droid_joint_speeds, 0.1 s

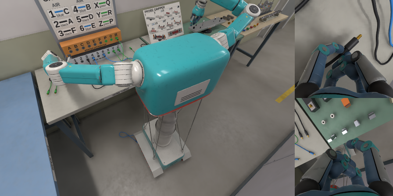R joints 62 95 -36 114 -75 94 19, 401 -404 1118, 19 7 -98, -92 -33 -20, 0, tips 0 18 96, 15 0 123, 0 -16 68, -15 0 123. L joints 56 71 -65 54 -55 77 -97, 505 488 881, 5 -50 -86, 10 -86 50, 0, tips 0 -17 96, 9 0 121, 0 16 68, -8 0 121. Torso joints 447. Base. Camera -424 404 1597, 55 -29 -78, -45 -89 1

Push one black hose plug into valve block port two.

[0.00, 0.00, 0.00, -0.01, 0.00, 0.00, -0.01, 1.00, 0.000, 0.000, 0.000, 0.000, 0.000, 0.000, 0.000, 0.000, 0.000, 0.000, 0.000, 0.000, -0.05, 0.42, 0.22, 0.32, 0.34, 0.02, 0.40, 1.00, 0.000, 0.000, 0.000, 0.000, 0.000, 0.000, 0.000, 0.000, 0.000, 0.000, 0.000, 0.000, 0.000, 0.000, 0.000, 0.00]
